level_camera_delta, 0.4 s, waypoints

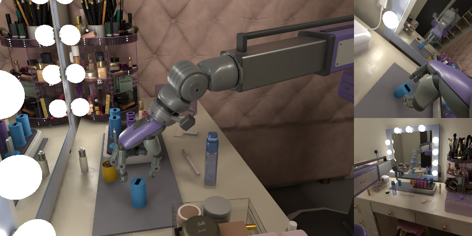R -86 357 523, 0 100 0, -99 0 -15, 43, tips 15 18 122, 24 77 123, 6 77 123, -8 31 78, -18 32 70. Camera 447, 0 40 92, 100 0 0

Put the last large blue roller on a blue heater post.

R499522501499502500482t499508500i500486499m500492500r500500499l500500500
